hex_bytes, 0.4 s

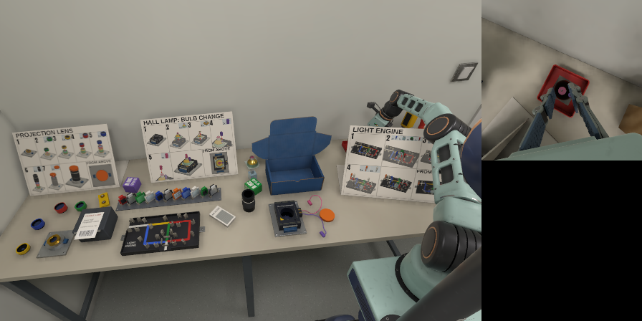R 551 824 1008, -27 93 25, 70 1 72, 33. Base. Camera 896, -4 68 73, 100 5 0

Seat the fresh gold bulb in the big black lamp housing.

9007CC4CD7C87C4753C25800800800
